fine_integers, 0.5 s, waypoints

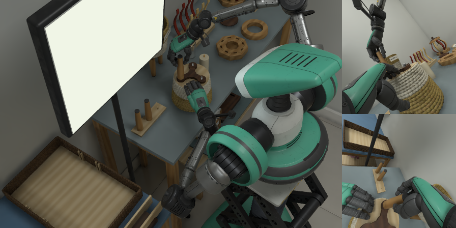R 535 -76 245, -1 0 -100, 61 79 0, 20, tips 14 29 124, 22 65 125, 4 63 125, -13 60 122, -28 62 109. L 442 -78 115, 64 -41 -65, -59 28 -76, 78, tips 15 0 124, 22 -94 126, 4 -93 125, -13 -94 121, -28 -95 107. Base. Camera -351 832 1506, 45 -43 -78, -72 -69 -4
53462,-7607,24509,-10086,-29670,-12,2038,1399,2872,12403,2161,6478,12513,389,6341,12511,-1253,6008,12167,-2781,6229,10941,44176,-7776,11517,-13229,21953,-10605,7823,1517,-31,12411,2174,-9380,12600,375,-9328,12516,-1291,-9432,12149,-2799,-9538,10679,0,0,0

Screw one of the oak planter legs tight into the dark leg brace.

53648,-7792,24453,4758,-30947,-21,3820,1496,1914,12404,2154,7202,12515,383,7219,12501,-1254,7245,12168,-2784,7469,10944,44242,-7796,10929,-13317,22143,-10461,6286,1523,17,12470,2072,-9191,12487,424,-8119,12509,-1296,-9424,12149,-2801,-9535,10681,4,0,0
